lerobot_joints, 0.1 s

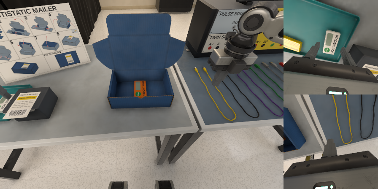R joints 91 60 -89 104 91 -92 44, 437 -281 121, 0 0 -100, 0 -100 0, 0. L joints 83 72 -91 59 92 -81 -5, 437 579 54, 0 0 -100, 12 -99 0, 68. Torso joints 386. Base. Head -1 50. Camera 117 -1 435, 65 -1 -76, -2 -100 0
{"right_j1.pos": 91.0, "right_j2.pos": 59.6, "right_j3.pos": -89.3, "right_j4.pos": 104.1, "right_j5.pos": 91.0, "right_j6.pos": -91.5, "right_j7.pos": 44.3, "right_grip.pos": 0, "left_j1.pos": 82.6, "left_j2.pos": 71.5, "left_j3.pos": -91.4, "left_j4.pos": 59.4, "left_j5.pos": 92.0, "left_j6.pos": -81.5, "left_j7.pos": -5.1, "left_grip.pos": 62, "t1.pos": 386.1, "forward.pos": 0.0, "left.pos": 0.0, "turn_left.pos": 0.0, "pan.pos": -1.0, "tilt.pos": 49.8}

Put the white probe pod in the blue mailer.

{"right_j1.pos": 91.0, "right_j2.pos": 59.6, "right_j3.pos": -89.3, "right_j4.pos": 104.0, "right_j5.pos": 91.0, "right_j6.pos": -91.5, "right_j7.pos": 44.3, "right_grip.pos": 0, "left_j1.pos": 81.6, "left_j2.pos": 71.2, "left_j3.pos": -91.5, "left_j4.pos": 58.9, "left_j5.pos": 92.3, "left_j6.pos": -80.4, "left_j7.pos": -5.3, "left_grip.pos": 62, "t1.pos": 386.0, "forward.pos": 0.2, "left.pos": 0.0, "turn_left.pos": 0.0, "pan.pos": -1.1, "tilt.pos": 49.7}
